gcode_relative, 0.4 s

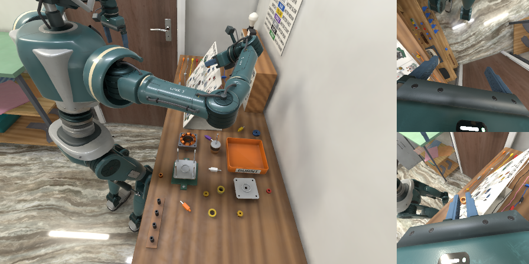R 432 -297 293, 6 82 -58, 100 -7 1, 15. L 317 155 276, 0 0 -100, 0 100 0, 110. Base. Camera -248 -698 687, 59 37 -72, 58 -81 7

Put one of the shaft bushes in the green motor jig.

T1 G91 G1 X-27.8 Y40.2 Z-7.1 A-0.2 B0.0 C13.8 S6.6
